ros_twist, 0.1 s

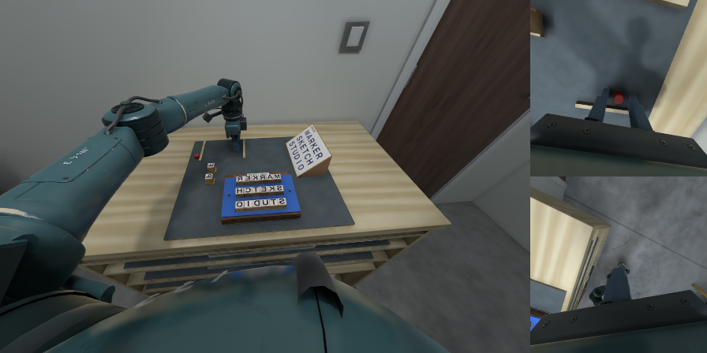R 353 -431 159, 1 0 -100, -56 -83 -1, 0. L 642 247 24, 2 0 -100, 97 25 2, 34. Base. Head 12 46. Camera 108 17 437, 68 15 -72, 21 -98 0

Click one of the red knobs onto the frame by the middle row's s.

right_twist: {linear: {x: 0.000, y: 0.000, z: 0.000}, angular: {x: 0.00, y: 0.00, z: 0.00}}
right_gripper: {position: 0.000}
left_twist: {linear: {x: 0.000, y: 0.000, z: 0.000}, angular: {x: 0.00, y: 0.00, z: 0.00}}
left_gripper: {position: 0.000}
cmd_vel: {linear: {x: 0.000, y: 0.000}, angular: {z: 0.00}}
head: {pan: 0.00, tilt: 0.00}
